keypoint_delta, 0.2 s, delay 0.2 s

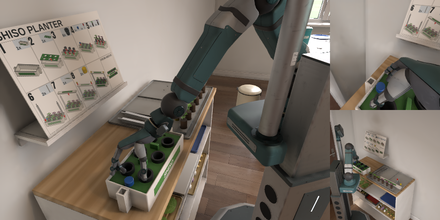R -123 473 452, -12 87 -48, -97 0 24, 68, tips 15 -1 126, 17 97 126, 4 67 118. Base. Camera 1438, -2 51 86, 100 4 0

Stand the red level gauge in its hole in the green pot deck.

R500500500527500493473500507t500489497i504509498m500539507 B500500500
